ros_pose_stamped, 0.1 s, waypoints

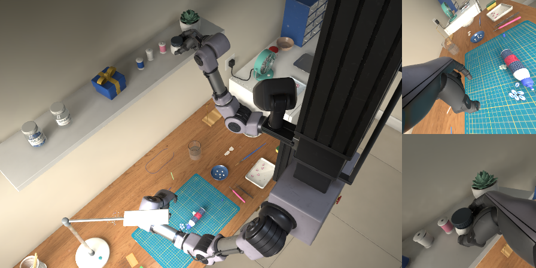R 699 -214 695, 71 39 -59, 48 -88 0, 52, tips 15 11 125, 23 78 126, 5 78 126, -12 43 56, -28 40 51. L 540 160 68, 0 0 -100, -17 99 0, 36, tips 15 -11 124, 24 -82 126, 5 -43 74, -11 -40 66, -27 -38 59. Base. Camera -101 668 1719, 37 -46 -81, -81 -58 -5
right_pose: {position: {x: 0.6993, y: -0.2138, z: 0.6950}, orientation: {x: -0.863, y: -0.219, z: -0.441, w: 0.112}}
right_gripper: {position: 0.0519}
right_thumb: {thumb_x: 0.0147, thumb_y: 0.0107, thumb_z: 0.1247}
right_index: {index_x: 0.0232, index_y: 0.0776, index_z: 0.1257}
right_middle: {middle_x: 0.0050, middle_y: 0.0775, middle_z: 0.1257}
right_ring: {ring_x: -0.0118, ring_y: 0.0432, ring_z: 0.0559}
right_little: {little_x: -0.0277, little_y: 0.0400, little_z: 0.0509}
left_pose: {position: {x: 0.5404, y: 0.1601, z: 0.0681}, orientation: {x: 0.086, y: -0.996, z: 0.001, w: 0.000}}
left_gripper: {position: 0.0363}
left_thumb: {thumb_x: 0.0151, thumb_y: -0.0113, thumb_z: 0.1243}
left_index: {index_x: 0.0237, index_y: -0.0819, index_z: 0.1257}
left_middle: {middle_x: 0.0050, middle_y: -0.0432, middle_z: 0.0743}
left_ring: {ring_x: -0.0113, ring_y: -0.0402, ring_z: 0.0657}
left_little: {little_x: -0.0271, little_y: -0.0380, little_z: 0.0592}
base: {forward: 0.0000, left: 0.0000, turn_left: 0.000}

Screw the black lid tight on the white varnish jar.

right_pose: {position: {x: 0.6988, y: -0.2131, z: 0.6948}, orientation: {x: -0.863, y: -0.222, z: -0.440, w: 0.111}}
right_gripper: {position: 0.0509}
right_thumb: {thumb_x: 0.0150, thumb_y: 0.0121, thumb_z: 0.1247}
right_index: {index_x: 0.0231, index_y: 0.0772, index_z: 0.1257}
right_middle: {middle_x: 0.0050, middle_y: 0.0778, middle_z: 0.1251}
right_ring: {ring_x: -0.0115, ring_y: 0.0415, ring_z: 0.0562}
right_little: {little_x: -0.0274, little_y: 0.0396, little_z: 0.0513}
left_pose: {position: {x: 0.5398, y: 0.1603, z: 0.0681}, orientation: {x: 0.084, y: -0.996, z: 0.001, w: 0.004}}
left_gripper: {position: 0.0362}
left_thumb: {thumb_x: 0.0148, thumb_y: -0.0108, thumb_z: 0.1243}
left_index: {index_x: 0.0237, index_y: -0.0817, index_z: 0.1257}
left_middle: {middle_x: 0.0050, middle_y: -0.0432, middle_z: 0.0744}
left_ring: {ring_x: -0.0115, ring_y: -0.0402, ring_z: 0.0658}
left_little: {little_x: -0.0274, little_y: -0.0380, little_z: 0.0593}
base: {forward: 0.0001, left: -0.0006, turn_left: 0.000}
